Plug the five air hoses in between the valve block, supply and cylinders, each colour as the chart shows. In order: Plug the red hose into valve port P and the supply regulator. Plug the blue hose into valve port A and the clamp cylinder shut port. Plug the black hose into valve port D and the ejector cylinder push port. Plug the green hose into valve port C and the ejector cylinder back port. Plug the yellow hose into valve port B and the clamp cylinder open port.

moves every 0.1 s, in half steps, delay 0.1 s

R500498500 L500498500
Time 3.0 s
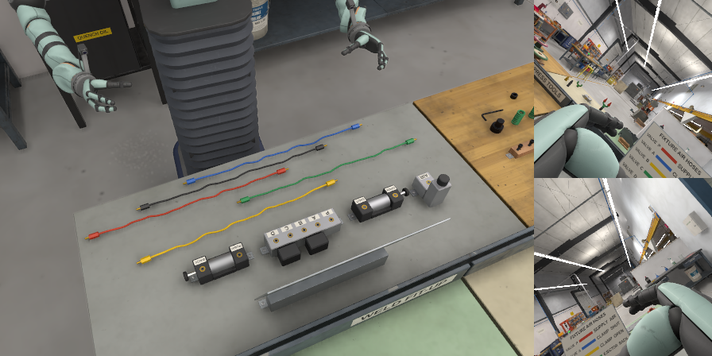C553 R407668440599500486487478403080t513490603i518589604m503590605e327653524 L557672476451497413413499549081t513510603i518411604m503411605e543653593

Lm500501500
Li498500500m500516499
Li496500500m500537488
Li496500500m501547468
Li497500500m502535463
hold
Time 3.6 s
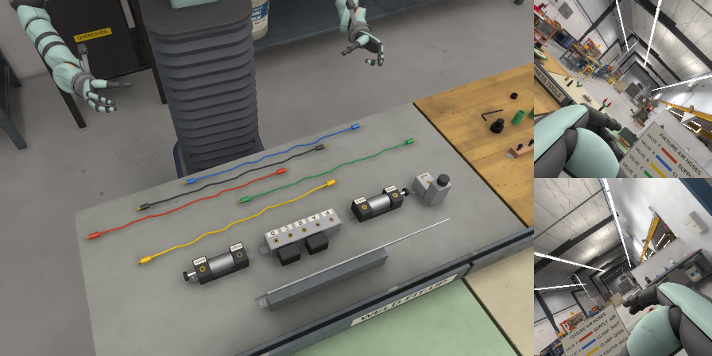C553 R407668440599500486487478403080t513490603i518589604m503590605e327653524 L557672476451497413413499549065t513510603i514411604m504455584e543653593

hold
Lm500501494
Lm500500496
Rm500499500 Lm500500497
Ri498500500m500484499
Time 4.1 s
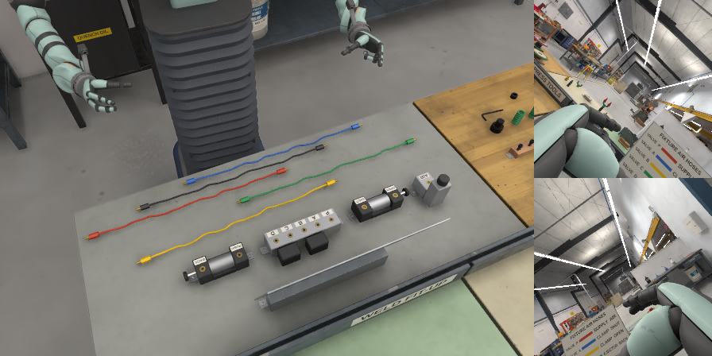C553 R407668440599500487487478403080t513490603i518589604m503590605e327653524 L557672476451497413413499549061t513511603i513411604m505464563e543653593

Ri496500500m500463488
Ri496500500m501453468
Ri497500500m502465463
hold
hold
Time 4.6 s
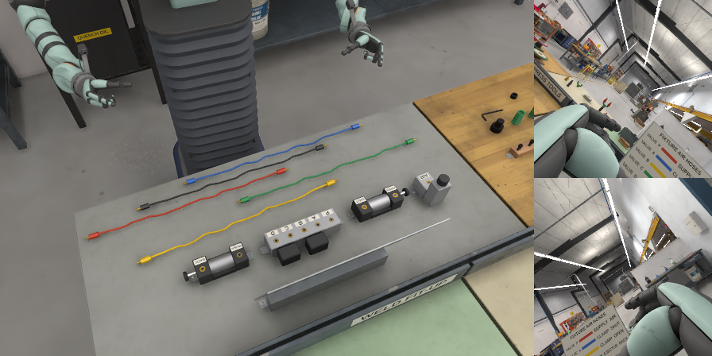C553 R407668440599500487487478403061t513490603i513589604m505538572e327653524 L557672476451497413413499549061t513511603i513411604m505464563e543653593

Rm500499494
Rm500500496
Rm500500497 B505502502
B517506508
B531511515
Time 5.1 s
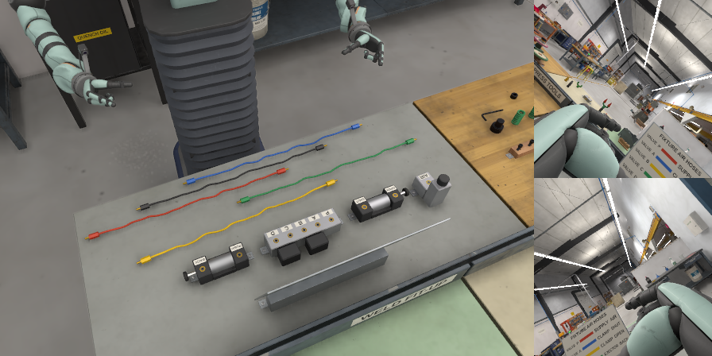C553 R408667439599500487487477403060t513489603i513589604m505537563e328653523 L557671476451497413413500549061t513511603i513411604m505464563e543653592

B542514520
B545516521
B541514519
B530510514
B514505507
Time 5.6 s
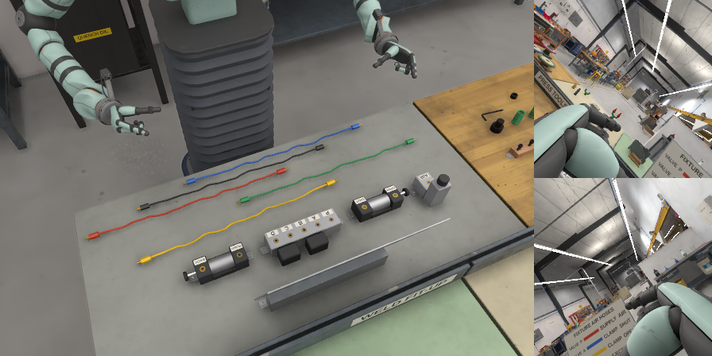C553 R431668416600501494494479402060t513489603i513589604m505536563e343653498 L578673464458498409409498542061t513511603i513411604m505464563e553654582

hold
hold
hold
hold
hold
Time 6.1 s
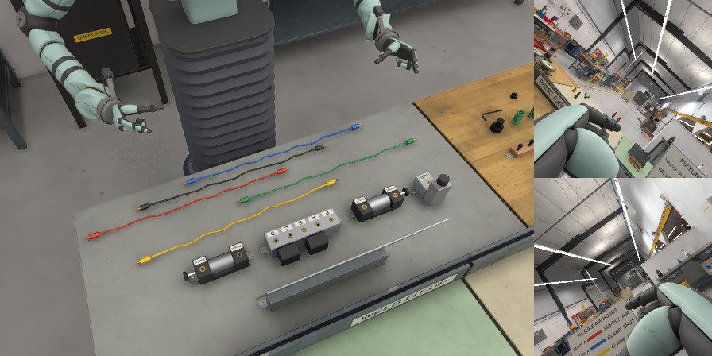C553 R431667418600499495495477403060t513489603i513589604m505536563e345653494 L577671466458497409409500542061t513511603i513411604m505464563e554653580

hold
hold
hold
hold
hold
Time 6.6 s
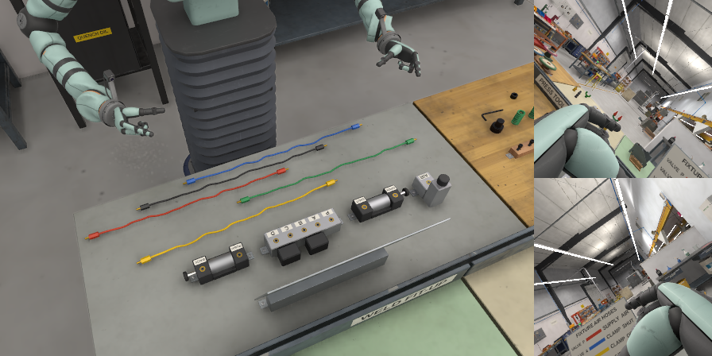C553 R432668416600500495495478403060t513489603i513589604m505536563e345653494 L578672465458497409409499542061t513511603i513411604m505464563e554653580

R501506498e497502496 L501506498e503504499
R501520498e494512490 L501520498e507514499
R501534498e493524488 L501536498e509526500
R501546498e493532486 L501546498e510534498
R500550500e495534487 L500550500e511534496
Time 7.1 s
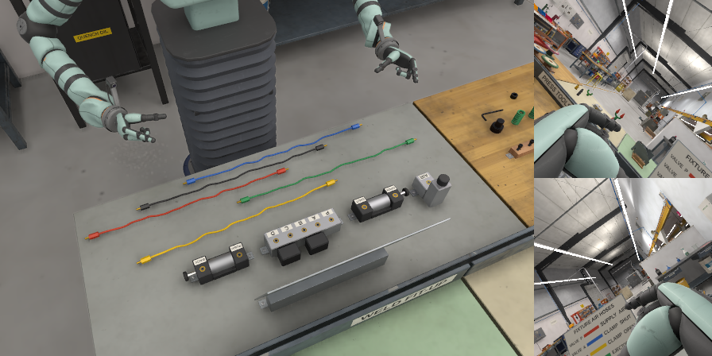C553 R432674416600500495495478403060t513489603i513589604m505536563e344656492 L578679465458497409409499542061t513511603i513411604m505464563e555656580

R500544500502500501500e495532491 L500544500e507534499
R500538500e495530491 L500536500500500500500e505532498
R500534500e495530491 L500532500e506530501
R500534500e495530491 L500534500e506532501
R497536501e494530490 L500536500e507532499
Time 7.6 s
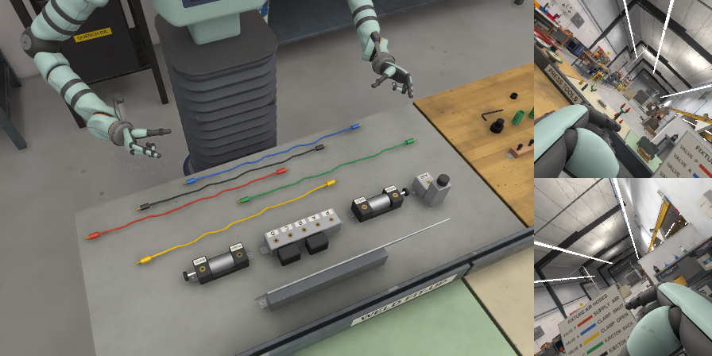C553 R432687416600501495495479402060t513489603i513589604m505536563e343665489 L578691465458497409409499542061t513511603i513411604m505464563e558666579

R499528502498500499500e494528490 L500528500e506528501
R500514500e494518490 L499512502e505520503
R500500500e495504493 Le505506503
hold
hold
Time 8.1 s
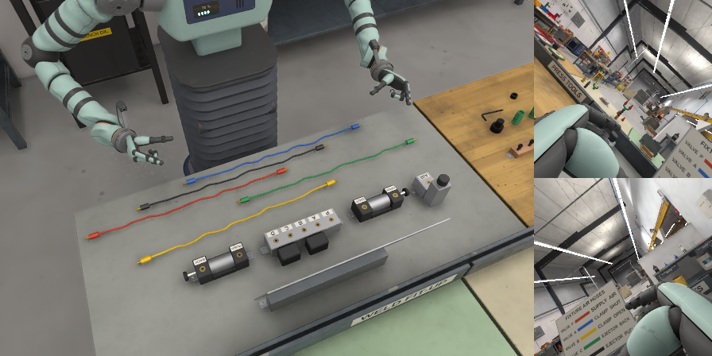C553 R432692416600500495495478403060t513489603i513589604m505536563e341671487 L578696465458497409409499542061t513511603i513411604m505464563e559672579

hold
hold
R493498497497500507500t500505501i500496501 Lt500495501i500504501
R486498493491502518500t500509500i500491499 L498498499t500491500i500509499
R480498490490502526500t500511496i500488494 Lt500489496i500512494
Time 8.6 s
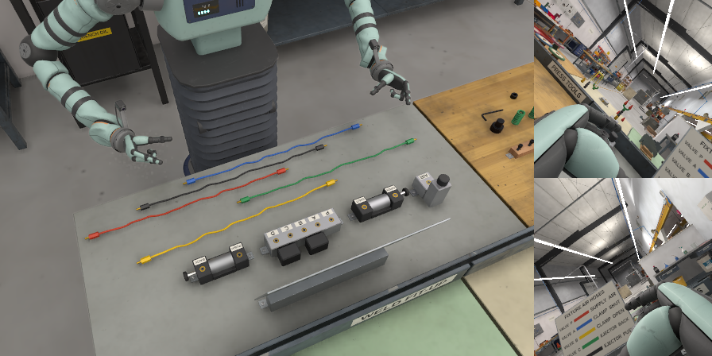C553 R431692416600505494496476403056t513492604i513586605m505536563e341670487 L578696465458497409409499542056t513508604i513414605m505464563e559672579

R477496489487502532500t500513489i500486486 Lt500487489i500514486
R475498488486502533500t500512487i500489488 Lt500488487i500511488
R476500486486504533500t500511490i500490493 Lt500489490i500510493
R475502483488504534500t501511495i501490498 L498500499t501489495i501510498
R473504483488504534500t501510499i501495500 Lt501490499i501505500
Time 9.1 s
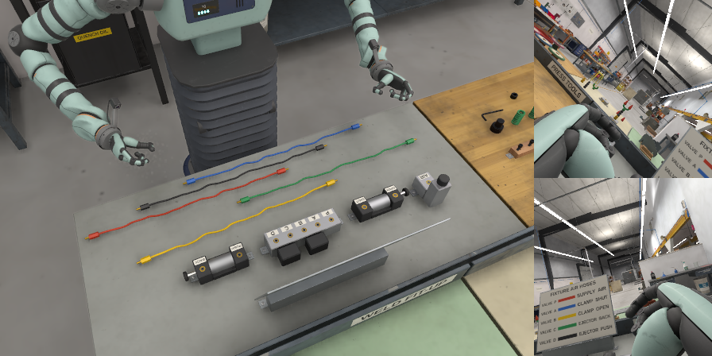C553 R424693412594533490502464407027t513512591i513566592m505536563e337663487 L578696465458497409409499542027t513488591i513434591m505464563e559672579

R473504483488504534500t501504500i501495500 Lt501496500i501505500
R474504481488504534500t500501500i500496500 L497498501t500499500i500504500
R474506481488504534500
R474508481488504534500t500501500 Lt500499500
R474508481490504535500t500500499 Lt500500499
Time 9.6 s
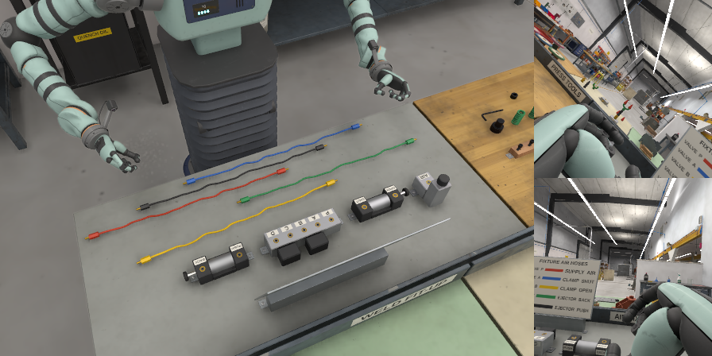C553 R416696406577561481513456411017t514518591i514558591m505536563e335657487 L577696465458497409409499542017t514482591i514442591m505464563e559672579

R474510481490504535500t500503499i501496499m500500499 Lt500497499i501504499m500500499
R474512481492506536500t500502500i500500501 L498498499t500498500i500500501
R474510481492506536500t500502500i500498500 Lt500498500i500502500
R475510483492504536500i499502500 Li499498500
R475512483492504536500i500501500m500500501 Li500499500m500500501
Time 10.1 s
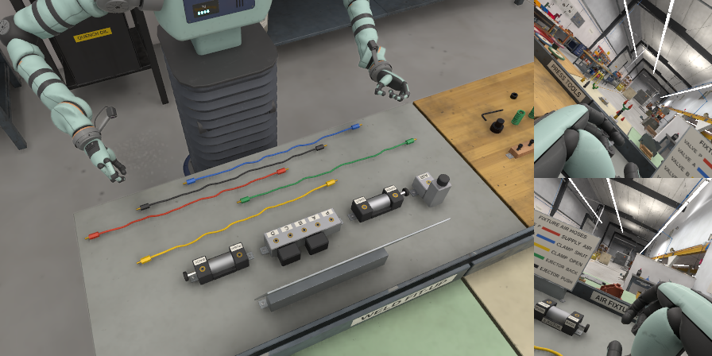C553 R408700400552581472524455414013t514520590i514556592m505536562e334656487 L577696465458497409409499542013t514480590i514444592m505464562e559673579

R475514483494506535500 L499498502
R476514484494506535500 L497498501
R476514484495506538500
R477514487495506538500
R478516490496506536500
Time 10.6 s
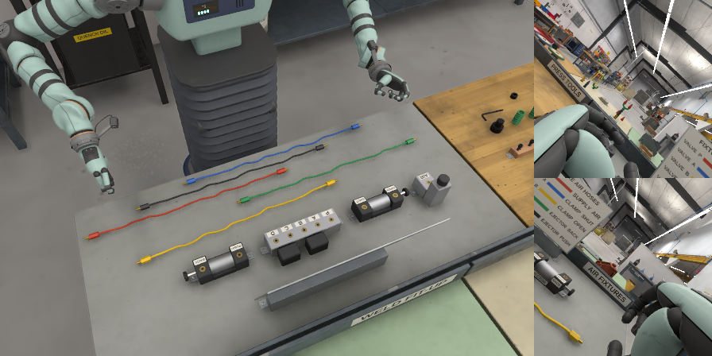C553 R400705396520592466535461415013t514521590i514557592m505536563e335657484 L577696465458497409409499542014t514479590i514443592m505464563e558673579

R478516490499506535500e504502478
R479516492501508536500e505504476 L497498501
R480516495501508536500e509510477
R483516499502508537500
R484516501502508537500
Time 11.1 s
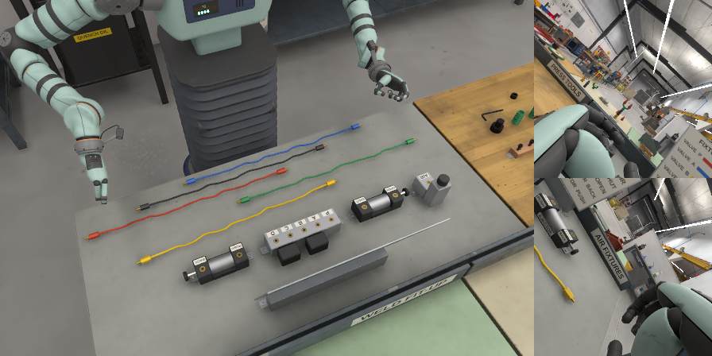C553 R393710393486593465541474413013t514521590i514557592m505536563e336659479 L577697465458497409409499542014t514479590i514443592m505464563e558673579

R485516504502508537500 L500498500
R484514506505508536500 L498498499
R487514509508508535500
R489514513508508535500
R492512512507508528500
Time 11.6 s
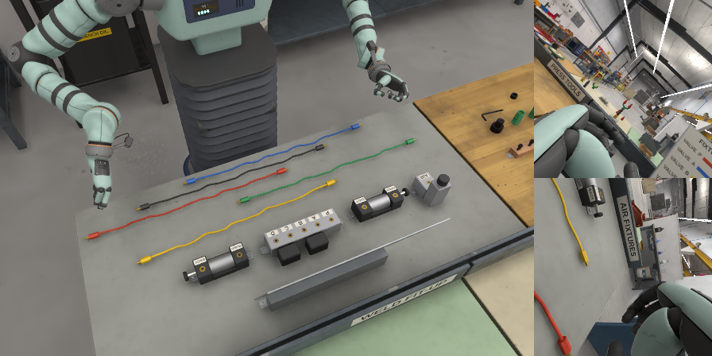C553 R388715395453583472540492409013t514521590i514557592m505536563e341665473 L576697464458497409409499542014t514479590i514443592m505464563e558673579

R496508509507506519500
R497502505504502511500
R498498504
hold
hold
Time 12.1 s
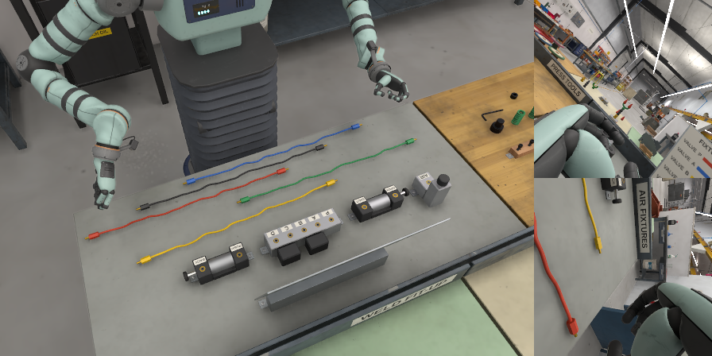C553 R387717396442578476538500407013t514521590i514557592m505536563e344670472 L576697464458497409409499542014t514479590i514443592m505464563e558673579

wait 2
L499496502
R499496502
L499496502
hold
L499496502
hold
L498498499
L495500493499502502500
L485502480500504504500
L475506464503508508500
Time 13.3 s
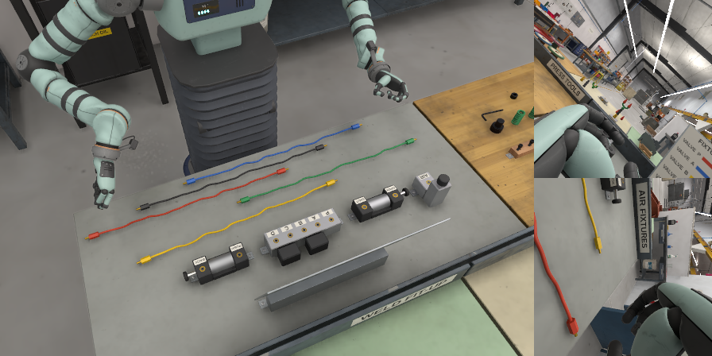C553 R387716397442578476538500407013t514521590i514557592m505536563e344670472 L576697464458497409409498542014t514479590i514443592m505464563e558673579

L465508448504512511500
L454508434507516514500
L440508422508522515500
L422506412510528516500
L404500403510534516500
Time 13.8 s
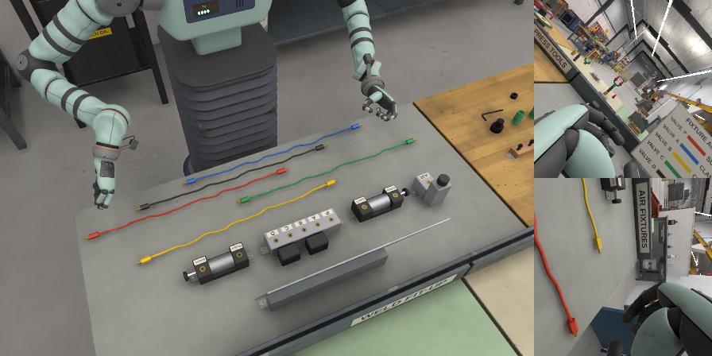C553 R387716397442578476538500407013t514521590i514557592m505536563e344670472 L564699448447495416417487554014t514479590i514443592m505464563e561681567

L385492398514538513500
L369484399518544509500
L351476409518552504500
L339470420521558499500e522490362
L331468437523560489500e512480355
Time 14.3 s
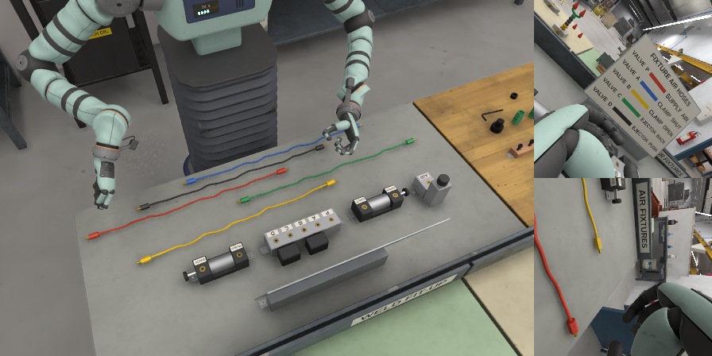C553 R387716396442578476538500407013t514521590i514557592m505536563e344670472 L529697421419497441445470578014t514479590i514443592m505464563e566687537

L328468460522562477500
L338472482522564468500
L355478502523564458500e499424349
L376486518521560448500e490406353
L407494527518556440500e480394366
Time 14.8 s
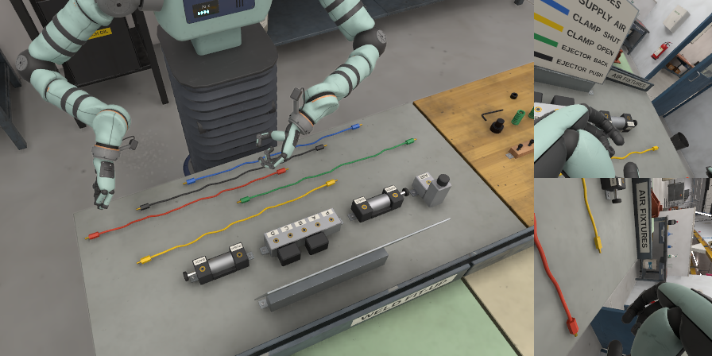C553 R386716396442578476538500407013t514521590i514557592m505536563e344670472 L484692414403526497486459590014t514479590i514443592m505464563e566676497

L441498531516550430500e469382379
L473500529510544423500e460374394
L504496520505536420500e452370410
L529490509503528419500e446370428
L547480498499520418500e439372442
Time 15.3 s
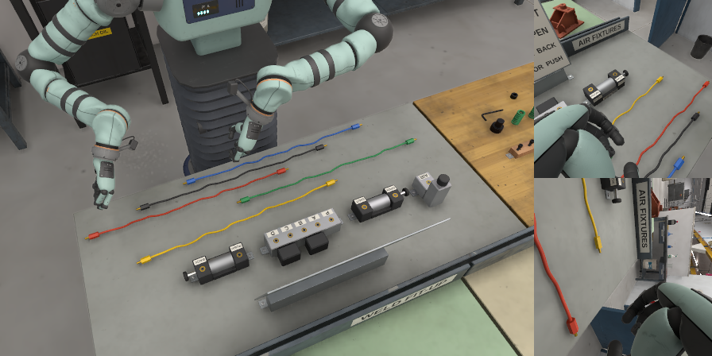C553 R386717396442578476538500407013t514521590i514557592m505536563e344670472 L472694421447576538496453588014t514479590i514443592m505464563e557644467

L561466489494512420500e438378459
L569452482492508425500e437386474
L570438478490504429500e435392487
L568428477485500433500e438406495
L561424478484498441500e447416504
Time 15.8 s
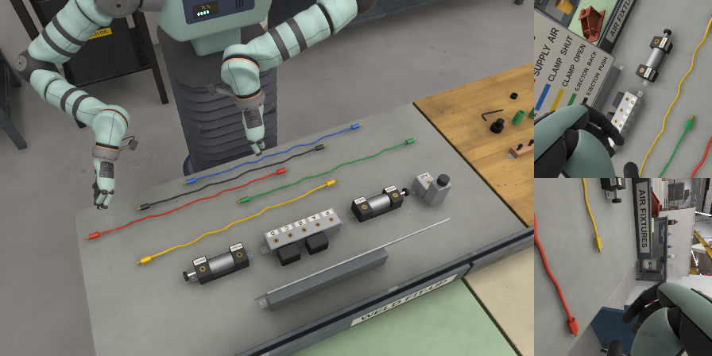C553 R386716396442578476538500407013t514521590i514557592m505536563e344670472 L490685417515592536475468591014t514479590i514443592m505464563e541612457

L552426479486496451500
L542430482487496458500
L535438488488496465500
L525450494492498476500
L514466498493498486500
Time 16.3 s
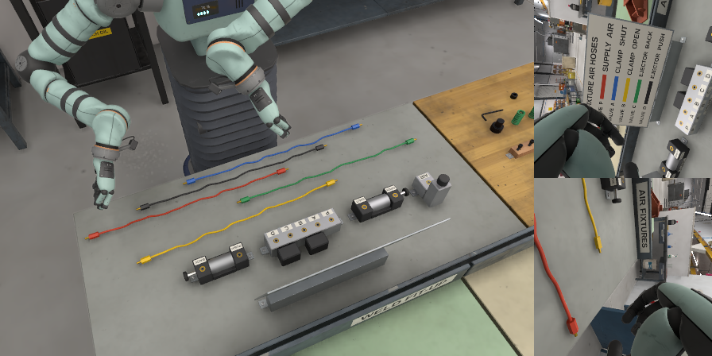C553 R386717396442578476538500407013t514521590i514557592m505536563e344670472 L505665411553581525464495593014t514479590i514443592m505464563e529594459

L507484499497498492500
L504494502499500497500
L501498503
hold
hold
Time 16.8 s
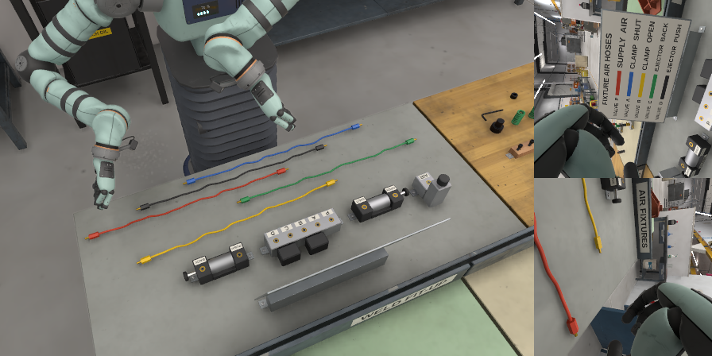C553 R386717396442578476538500407013t514521590i514557592m505536563e344670472 L507661410558578523463500593014t514479590i514443592m505464563e527591460

hold
hold
L502498505
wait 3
L498518514
L492540527
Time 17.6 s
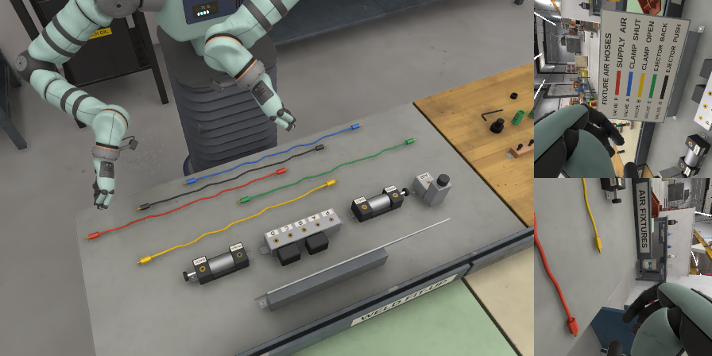C553 R386716396442578476538500407013t514521590i514557592m505536563e344670472 L507661411558578523463500593014t514479590i514443592m505464563e527591460

L487558536
L484572543
L484578548
L484578548
L482578547
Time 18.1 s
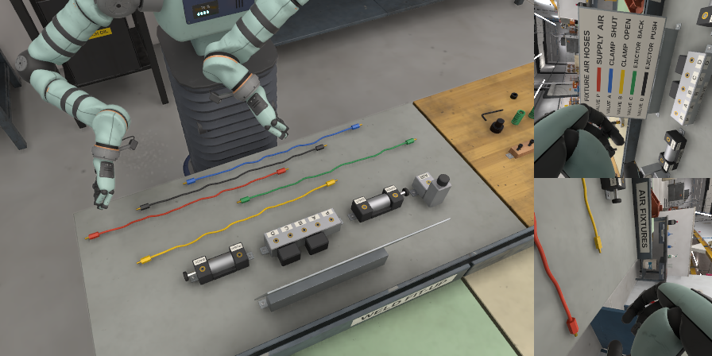C553 R386717396442578476538500407013t514521590i514557592m505536563e344670472 L503679420559578523463500593014t514479590i514443592m505464563e522597457

L482578547e470556484
L484578548
L484578548
L482576547
L483574545e467564495
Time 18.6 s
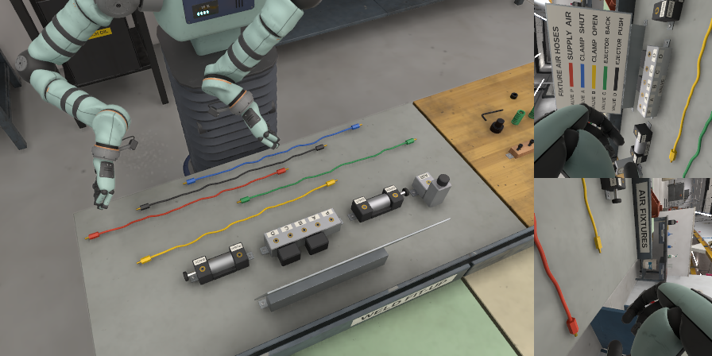C553 R386716396442578476538500407013t514521590i514557592m505536563e344670472 L499701433559578523463500593014t514479590i514443592m505464563e513611453

L487560536500500500500e488564497
L492540527e501554498
L497520516e504532500
hold
hold
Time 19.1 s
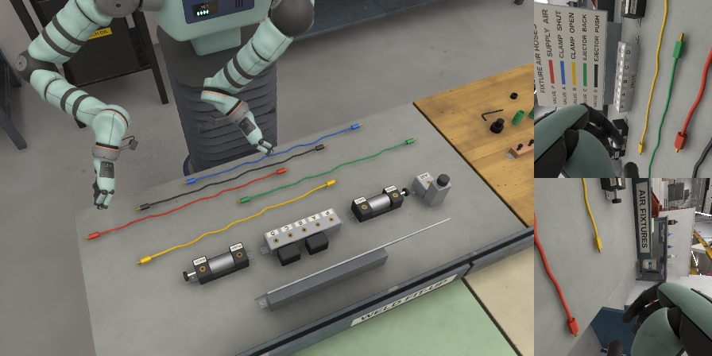C553 R386716396442578476538500407013t514521590i514557592m505536563e344670472 L495716441559577524463500593014t514479590i514443592m505464563e510625453

hold
hold
L502498501
hold
hold
L502496501
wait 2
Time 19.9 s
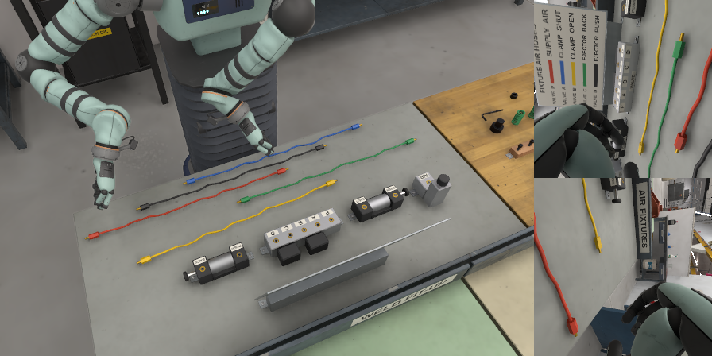C553 R386716396442578476538500407013t514521590i514557592m505536563e344670472 L495716441559578524463500593014t514479590i514443592m505464563e510625453

R492504489i500501500 L512508499i500499500
R483516476 L524522496500498500500
R474530466 L534536494e531538499
R471542459 L539548492500498500500e549562504
R473554463 L534558494e555582511
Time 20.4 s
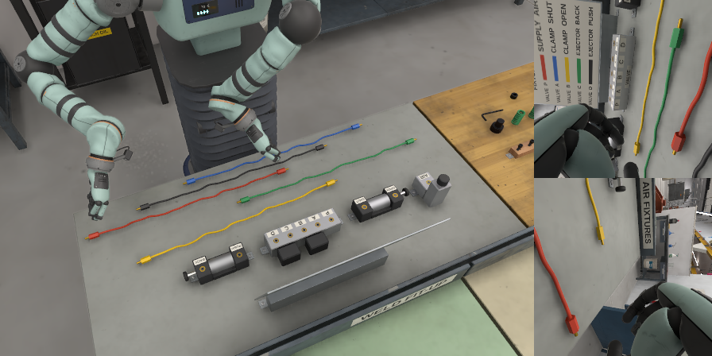C553 R382722390442578477538500407014t514521590i514558592m505536563e344669470 L501723439558577524462500592014t514479590i514442592m505464563e514629452

R477558474 L526560497499498502500e546588520
R486548487 L513548500e534574521
R495532497498502499500 L505532503e522556519
R501520503 L503520504e514540513
R502508501 L501510503e508526511
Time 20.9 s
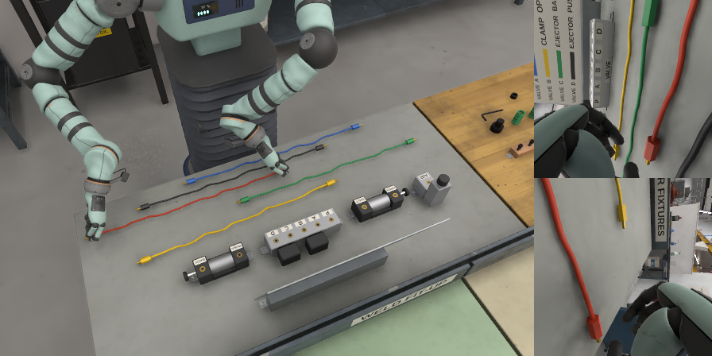C553 R377736385442578477537500407014t514521590i514558592m505536563e347673467 L506736438558578526460499592014t514479590i514442592m505464563e525649457

R502502501 Le504514506
hold
L501498503
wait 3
R501496503
hold
hold
R501508503499498502500 L504508502498500499500
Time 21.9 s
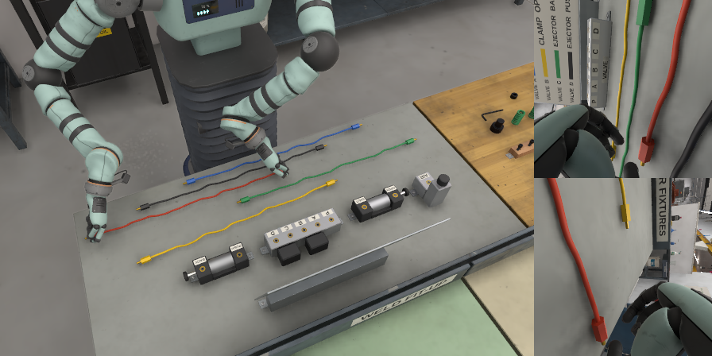C553 R378737385442578477537500407014t514521590i514558592m505536563e348674468 L506737438558578525461500592014t514479590i514442592m505464563e526653458

R500518504 L504520502
R501520503 L504522502
R499518502 L501518503
R501512503 L501512503
R501508503 L501508503e503520508
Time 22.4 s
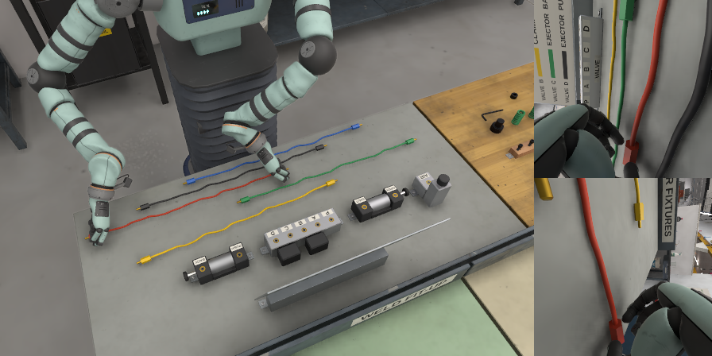C553 R377742385441577476538500407014t514521590i514558592m505536563e350676468 L506742438558578525461500592014t514479590i514442592m505464563e525656460

Le505516507
hold
hold
R500498500t500502500i500497500 L499500502t500498500i500503500
Rt501505500i501495500 Lt500495500i500505500
R500498500
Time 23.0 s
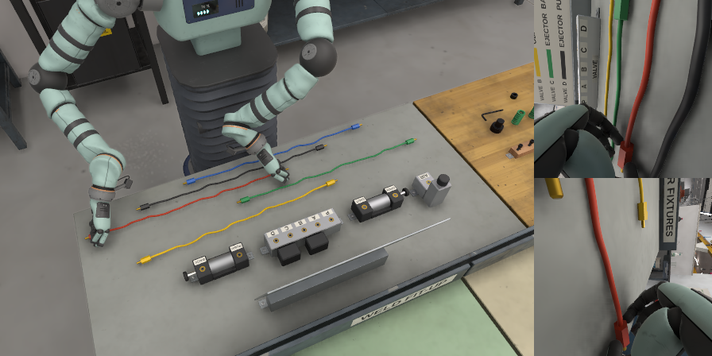C553 R378743385442577476538499407012t514521590i514557591m505536563e350677468 L506743438558578524461501592013t514479590i514443591m505464563e526659461

Ri501495500 Lt501497500i501505500
Ri500495500 Lt501498500i501505500
R499500502t500501500i500495500 L500500504
Rt500502500i500495500 Lt500498500i500505500
Rt500503500i500496500 Lt500498500
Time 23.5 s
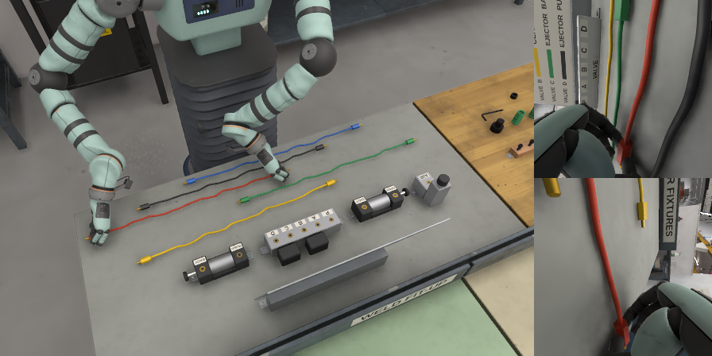C553 R378743385442577476538499407005t514526590i515551591m505536563e350677468 L506743438558578524461501592005t514474590i515448591m505464563e526659461

Rt500498500i500499500 Lt500498500i500504500
Rt501504498i501495498m500500499 Lt501499499i501502499m500500499
R499498502t501510495i502490494m500500497 L501498503500498500500t501493496i501508496m500500498
R502486501504502495500t502515493i503487492e494488490 L502486501497494505500t502488493i503512492m500500497
R505470498508506488500m500500497e486478487 L504470500496490513500i502511493m500500497
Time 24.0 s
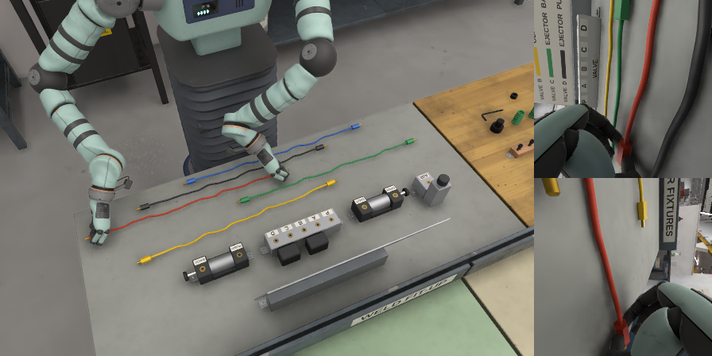C553 R377743385442578477537500407003t515527590i515549591m505536561e350677468 L506743438557578525459501591003t514473590i515451591m505464561e526659461

R511452496510510480500t501511495i502489495m500500497e485472486 L512454497492486521500t501491496i502509496m500500497
R517440497512512475500t500507497i501493497 L519444498490482526500t501493497i501507497m500500497
R525438499516514472500m500500497 L527440500489478528500t501492497i498508496
R532444502516514472500t501509496i502492496 L532444502489478528500t502490496i500510495m500500497
R540448504514514471500t501510495i502491495m500500497 L537448502489478528500t502489495i501511494
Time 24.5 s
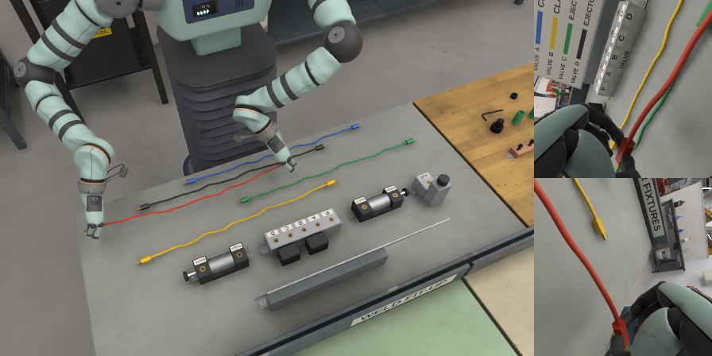C553 R383730384459591492528504404003t514527590i515548591m505536557e346669464 L510730437534591525446497584002t515472589i517452591m505464557e540647459

R547450505514514471500t501508496i501492496 L542450505487478527500t502487494i501512493m500500497
R555452506514514471500t501507497i500494497m500500498 L549454508485478526500t502486493i501514491
R562456510511514472500m500501498 L556458509485476526500m500499498
R568460510509516471500 L562462510483476525500
R574464511510516469500m500501499 L564466511481478522500m500499499
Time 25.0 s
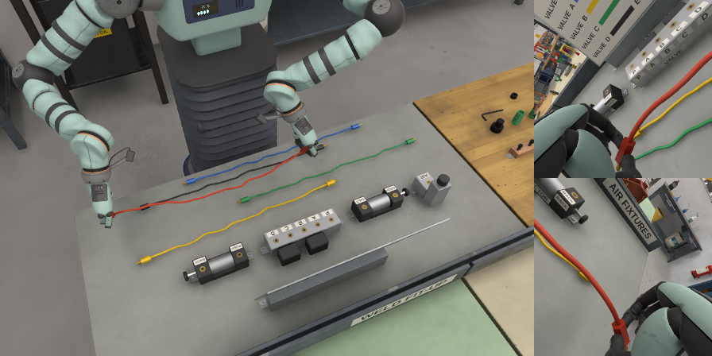C553 R398718386485599507516509402003t515527590i515548592m505537553e348668459 L522718438504599516430491571002t515471590i516452591m505463553e562636468

R580468514508516469500 L565470511480478519500
R582472515506516469500 L569474513480476519500
R586476515503516470500t501508496i502492496 L572476512478474518500
R590482516500516471500t501510495i502491495 L572480512475474515500
R592486517499516471500t501512494i502489494 L572486512474476512500
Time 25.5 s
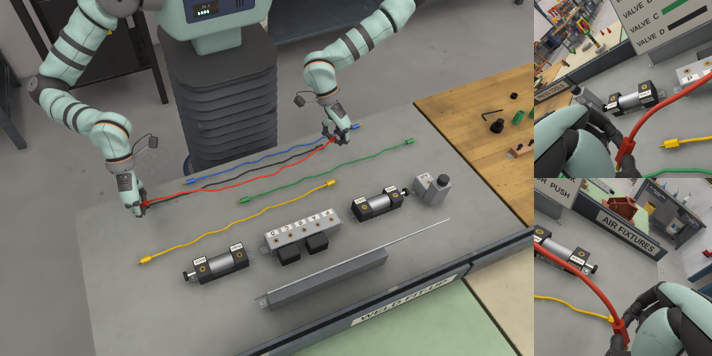C553 R422711389515598512504512401003t515527590i516548592m505538553e356675454 L540711440484599494417490555002t515471590i516452591m505462553e582631489

R591488515499518471500t502513493i502488492 L573490510475476510500
R592492515498516472500t502515492i502486491 L571492510475474510500e528506576
R591494515495516473500t503515491 L569494509473476509500e521520577
R574496511495512478500 L556498507478480505500e514522562
R552498507496508485500 L539500506484486501500e507520541
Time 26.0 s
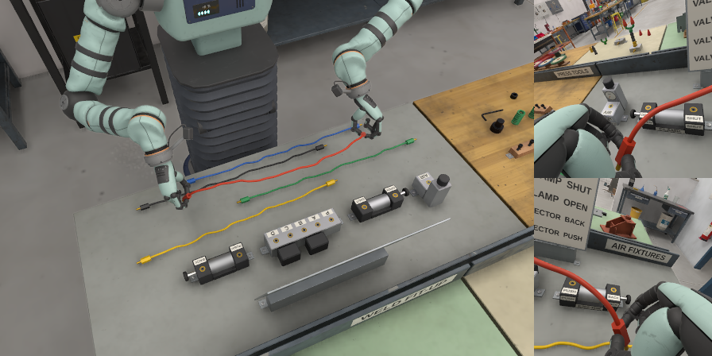C553 R448709392541591506491510401003t515527590i516548592m505538553e371687454 L560709441479592467408492537002t515471590i516452591m505462553e591632510

R524500505497506492500t501514492i502487492 L519498502491492500500e503514521
R505498503t501509495i502491495 Le502504505
R499498502499500497500t500507497i500494497 L497498501
hold
Rt501506497
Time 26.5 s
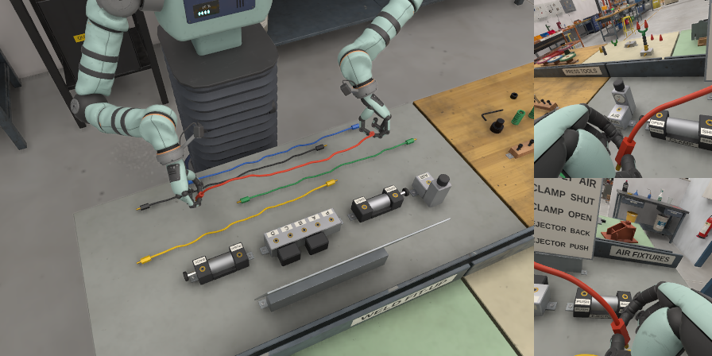C553 R454710393547588503488509401003t514528590i516548592m505538553e376691455 L563709441480590461406494533002t515471590i516452591m505462553e592634516

Rt501508497i501492496
hold
R496498500
L497498501
R497498501
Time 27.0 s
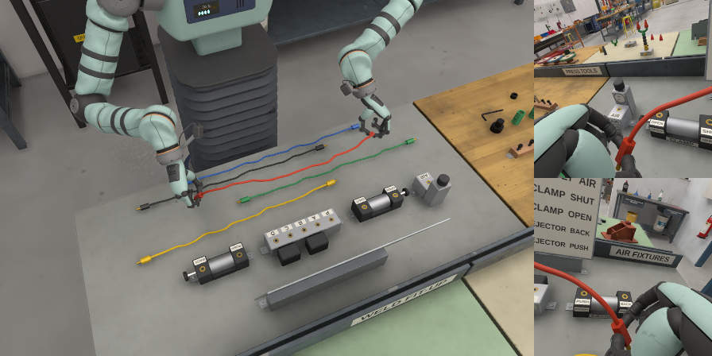C553 R453710393546589503488509401002t515528590i515548592m505538553e376691455 L563709441480590461406494533002t515471590i516452591m505462553e592634516

L497496501
hold
hold
B501502500
B504512500
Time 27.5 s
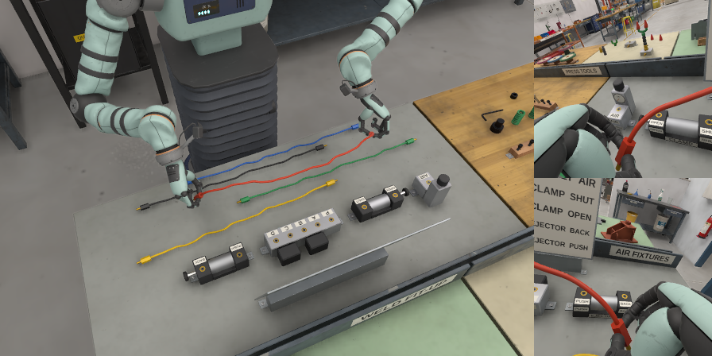C553 R453710393547588503488509401002t515528590i515548592m505538553e376691455 L563709441480590461406494533002t515471590i516452591m505462553e592634516

B509527500
L509502504499500502500 B513539500
B514543500
B513540500
R495498502500500500500 B510529500
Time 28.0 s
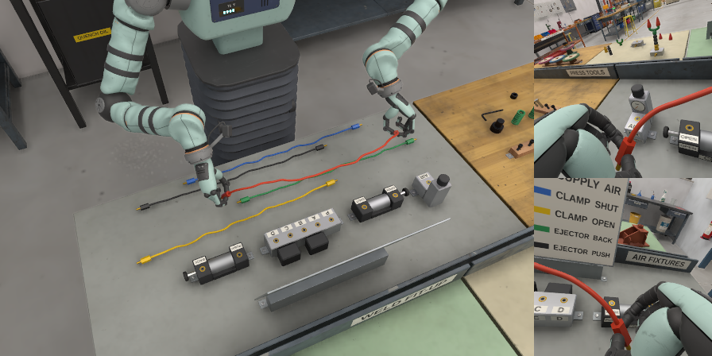C553 R473710394546589503488509401002t515528590i515548592m505538553e393691456 L583710442480590461406493533002t515471590i516452591m505462553e608634517

R486498502 B504514500
hold
L485490499
hold
hold
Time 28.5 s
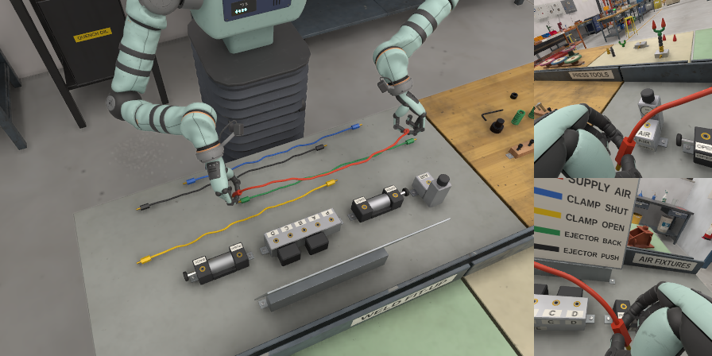C553 R476710394547588503488509401002t515528590i515548592m505538553e400690457 L586709442481590461406494533002t515471590i516452591m505462553e616634517

hold
hold
hold
hold
hold
